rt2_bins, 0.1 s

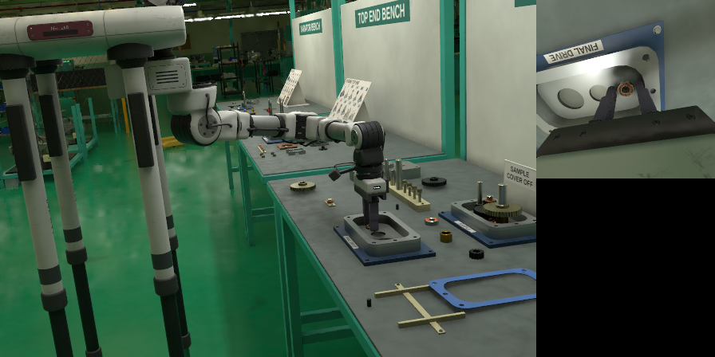R 642 -192 849, 0 0 -100, 0 100 0, 35. Base. Camera 219 -1480 1309, 13 96 -23, 98 -15 -9

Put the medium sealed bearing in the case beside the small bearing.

0 134 128 137 128 128 128 168 128 128 128
